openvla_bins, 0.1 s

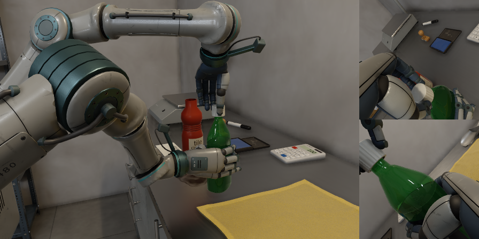R 117 78 737, 49 -14 86, 87 9 -48, 35, tips 16 24 121, 21 76 123, 4 74 122, -13 77 119, -28 100 99. L 99 -29 684, 5 97 25, -1 25 -97, 26, tips 15 -27 122, 21 -68 123, 4 -68 123, -12 -64 119, -27 -66 108. Camera 374, -5 -96 -26

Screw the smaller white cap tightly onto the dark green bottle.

128 128 128 128 128 128 56 128 128 128 128 128 128 128 128 128 128 128 128 128 128 128 128 130 129 128 128 128 30 128 128 128 128 128 128 128 128 128 128 128 128 128 128 128
